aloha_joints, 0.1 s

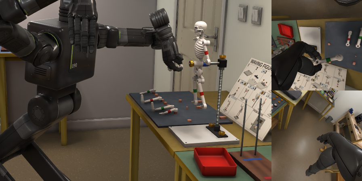R joints 157 67 -114 101 -102 115 -103, 407 -458 427, 0 0 -100, 50 -86 0, 96, tips 15 -12 123, 21 106 124, 4 106 125, -13 107 122, -28 104 102. L joints 87 53 -58 127 75 -110 -36, 425 270 250, 41 67 -63, -13 72 68, 12, tips 15 -33 124, 24 -58 125, 6 -61 125, -10 -43 56, -22 -42 51. Torso joints 226. Base. Camera 1025 -1501 617, -40 88 -25, 91 42 3
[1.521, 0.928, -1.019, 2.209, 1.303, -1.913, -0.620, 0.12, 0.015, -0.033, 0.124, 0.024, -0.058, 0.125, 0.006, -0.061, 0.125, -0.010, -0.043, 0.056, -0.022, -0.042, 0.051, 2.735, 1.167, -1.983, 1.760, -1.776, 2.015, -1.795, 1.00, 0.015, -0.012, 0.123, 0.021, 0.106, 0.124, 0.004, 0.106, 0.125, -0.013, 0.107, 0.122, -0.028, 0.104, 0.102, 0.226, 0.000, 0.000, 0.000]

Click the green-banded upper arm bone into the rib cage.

[1.760, 0.769, -1.237, 2.165, 1.304, -1.962, -0.653, 0.00, 0.017, -0.048, 0.119, 0.022, -0.051, 0.123, 0.006, -0.053, 0.121, -0.011, -0.043, 0.056, -0.021, -0.041, 0.052, 2.735, 1.168, -1.982, 1.759, -1.775, 2.014, -1.795, 1.00, 0.015, -0.012, 0.123, 0.021, 0.106, 0.124, 0.004, 0.106, 0.125, -0.013, 0.107, 0.122, -0.028, 0.104, 0.102, 0.226, 0.000, 0.000, 0.000]
